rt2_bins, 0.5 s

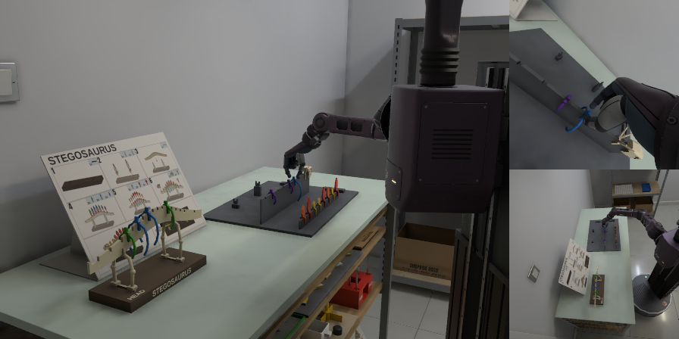R 281 -653 103, 0 0 -100, 92 -40 0, 8, tips 13 25 104, 13 54 106, 5 37 62, -8 34 55, -18 33 50. Base. Camera 342 908 474, 4 -97 -22, -100 -4 0

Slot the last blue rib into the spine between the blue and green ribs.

0 128 128 126 128 128 128 251 128 131 128 129 125 128 128 128 128 128 128 128 128 128 128 128 128 128
